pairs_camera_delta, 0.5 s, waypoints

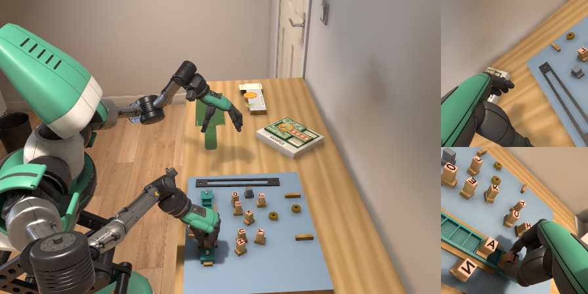R -37 253 1114, 4 83 55, 100 -4 -1, 5, tips 16 33 124, 16 60 126, 7 45 63, -10 43 56, -22 42 51. L 2 -61 1347, 3 83 56, -100 5 -1, 96, tips 15 12 123, 21 -106 124, 4 -106 125, -13 -107 122, -28 -104 102. Base. Camera 899, -3 -82 -56

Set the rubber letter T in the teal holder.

R: position x=+0 y=+1 z=+1 rotation rx=-0.1 ry=+0.0 rz=+0.0 grip=-5 thumb thumb_x=+3 thumb_y=+12 thumb_z=-3 index index_x=+2 index_y=-12 index_z=-4 middle middle_x=+0 middle_y=+0 middle_z=+0 ring ring_x=+0 ring_y=-1 ring_z=+0 little little_x=+0 little_y=+0 little_z=+0 | L: position x=+0 y=+1 z=+1 | base forward=+0 left=+0 turn_left=+0.0
